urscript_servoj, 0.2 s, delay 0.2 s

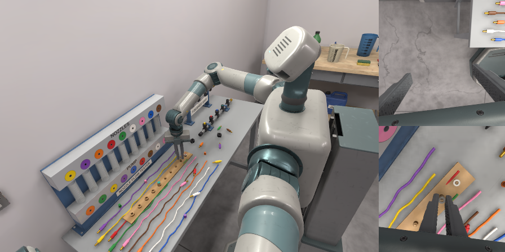R joints 89 35 -110 109 -99 71 -40, 553 -164 42, 0 0 -100, -90 -43 0, 14. L joints 18 108 -22 111 105 -81 14, 397 602 260, 0 0 -100, 0 -100 0, 128. Torso joints 774. Base. Camera 76 613 876, 38 -73 -57, -91 -40 -9
servoj([1.5456, 0.6176, -1.9209, 1.9009, -1.7202, 1.2327, -0.6988]) # right
rq_move(227) # right
servoj([0.3150, 1.8855, -0.3793, 1.9411, 1.8341, -1.4183, 0.2436]) # left
rq_move(0) # left
set_torso([0.774])
set_base([0.000, 0.000, 0.0000])

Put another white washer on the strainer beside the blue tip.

servoj([1.6467, 0.7976, -1.9213, 1.9870, -1.6465, 1.2776, -0.8203]) # right
rq_move(236) # right
servoj([0.3153, 1.8870, -0.3761, 1.9422, 1.8358, -1.4207, 0.2449]) # left
set_torso([0.772])
set_base([0.000, 0.000, 0.0004])
